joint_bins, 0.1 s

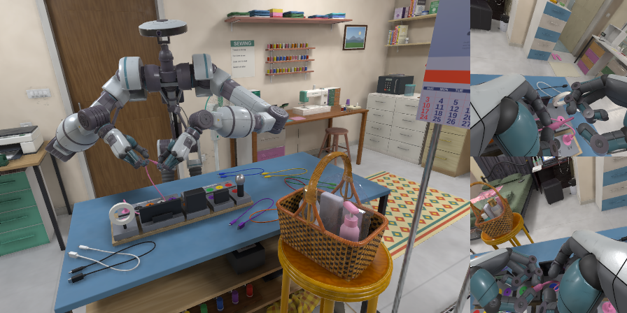R joints 51 43 -30 117 66 -71 62, 640 -82 226, -20 69 -70, 97 7 -21, 9, tips 24 38 133, 26 79 135, 9 54 93. L joints 67 44 -62 120 47 -52 99, 637 -47 197, -8 -79 -60, -97 -7 22, 0, tips 25 -44 134, 28 -68 135, 9 -56 79. Torso joints 519. Base. Camera 1613 89 576, -92 16 -35, 18 98 -4

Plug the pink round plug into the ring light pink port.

128 127 127 128 127 128 129 18 128 128 128 128 128 128 128 128 128 128 128 128 128 128 128 128 1 128 128 128 128 128 128 128 128 128 128 128 128 128
